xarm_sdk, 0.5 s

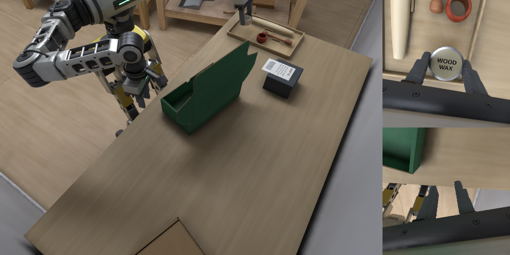R 468 -213 1060, 0 0 -100, 50 -86 0, 30. L 352 464 977, 26 5 -96, 17 -98 0, 54. Base. Camera 947 -458 1696, -39 37 -84, 69 72 0
right.set_servo_cartesian([468.2, -213.5, 1060.4, 180.0, -0.1, 30.2])
right.set_gripper_position(229)
left.set_servo_cartesian([351.6, 463.8, 976.9, -180.0, -15.4, 10.0])
left.set_gripper_position(419)
base.move(0.0, 0.0, 0.0)

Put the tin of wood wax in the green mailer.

right.set_servo_cartesian([468.0, -213.6, 1059.9, 180.0, -0.1, 30.2])
left.set_servo_cartesian([398.5, 375.8, 1027.9, -179.9, -15.4, 7.7])
left.set_gripper_position(342)
